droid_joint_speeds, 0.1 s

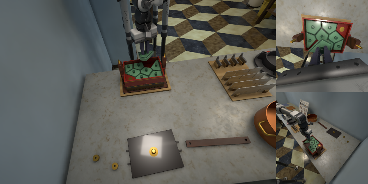R joints -48 107 83 127 73 84 -93, 597 -118 215, 1 -1 -100, 23 -97 1, 14. Torso joints 667. Base. Camera 1111 -218 623, -56 3 -83, 19 98 -9

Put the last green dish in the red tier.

[-0.20, -0.10, 0.26, 0.36, 0.29, -0.21, -0.23, 1.00, 0.000, 0.000, 0.000, 0.00]
